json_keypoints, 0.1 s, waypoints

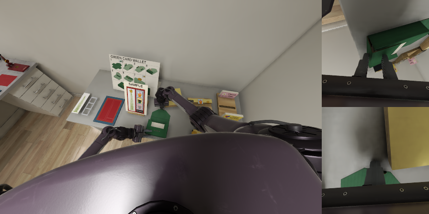R 526 -106 12, -1 -3 -100, -14 -99 3, 0. L 325 28 40, 1 -78 -63, 83 -34 43, 26. Base. Camera 116 -12 822, 46 -10 -88, -20 -98 0
{"right": {"points": [526.7, -102.5, 132.2, 527.5, -95.9, 12.0, 524.6, -115.7, 12.6]}, "left": {"points": [324.4, 121.5, 114.7, 344.7, 20.1, 49.5, 306.2, 35.8, 29.5]}, "base": [0.0, 0.0, 0.000]}

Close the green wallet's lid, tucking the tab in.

{"right": {"points": [519.0, -135.7, 129.3, 524.7, -98.1, 15.1, 521.9, -117.3, 10.4]}, "left": {"points": [326.4, 120.7, 110.6, 345.5, 21.0, 42.7, 307.3, 36.7, 24.0]}, "base": [0.0, 0.1, 0.001]}
